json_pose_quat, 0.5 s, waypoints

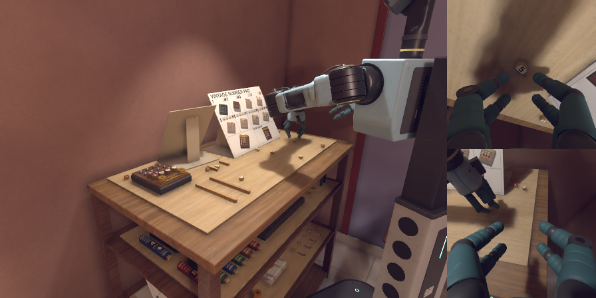R 481 -193 149, 65 46 -61, 58 -82 0, 49, tips 19 -32 131, 19 32 131, -19 32 131, -19 -32 131. L 555 -6 51, 21 -13 -97, 53 85 0, 32, tips 19 24 131, 19 -24 131, -19 -24 131, -19 24 131. Base. Camera -474 876 418, 86 -40 -33, -42 -91 0
{"right": {"position": [0.481, -0.193, 0.149], "rotation": [0.134, -0.854, -0.272, -0.423], "gripper": 0.049, "thumb": [0.019, -0.032, 0.131], "index": [0.019, 0.032, 0.131], "middle": [-0.019, 0.032, 0.131], "ring": [-0.019, -0.032, 0.131]}, "left": {"position": [0.555, -0.006, 0.051], "rotation": [0.121, 0.276, 0.953, -0.034], "gripper": 0.032, "thumb": [0.019, 0.024, 0.131], "index": [0.019, -0.024, 0.131], "middle": [-0.019, -0.024, 0.131], "ring": [-0.019, 0.024, 0.131]}, "base": [0.000, 0.000, 0.000]}

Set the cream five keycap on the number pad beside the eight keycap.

{"right": {"rotation": [0.133, -0.854, -0.272, -0.423], "gripper": 0.048}, "left": {"position": [0.554, -0.006, 0.030], "rotation": [0.120, 0.280, 0.952, -0.034], "gripper": 0.015, "thumb": [0.019, 0.014, 0.131], "index": [0.019, -0.015, 0.131], "middle": [-0.019, -0.015, 0.131], "ring": [-0.019, 0.015, 0.131]}}
